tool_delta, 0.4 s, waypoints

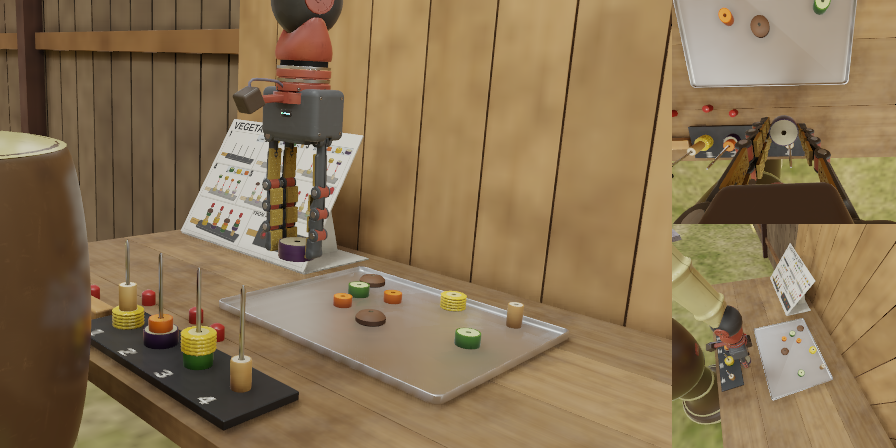R -37 191 800, 0 100 1, 73 1 -68, 44. Base. Camera 372, 1 21 98, 100 -5 0

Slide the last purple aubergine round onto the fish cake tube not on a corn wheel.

R410510492499498502490 B500500500
